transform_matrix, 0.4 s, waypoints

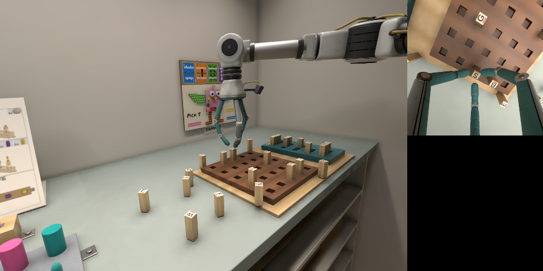R 649 -121 84, -1 0 -100, -8 100 0, 25, tips 0 -19 199, 17 10 199, -17 9 199. Base. Camera 183 303 258, 81 -53 -23, -56 -83 -5
matrix: -0.997 -0.079 -0.006 0.649 -0.079 0.997 -0.003 -0.121 0.007 -0.002 -1.000 0.084; gripper: 0.025; thumb: 0.000 -0.019 0.199; index: 0.017 0.010 0.199; middle: -0.017 0.009 0.199
base: 0.000 0.000 0.000

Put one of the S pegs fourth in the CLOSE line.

matrix: -0.997 -0.080 -0.004 0.650 -0.080 0.997 0.001 -0.120 0.004 0.001 -1.000 0.057; index: 0.016 0.009 0.199; middle: -0.016 0.009 0.199
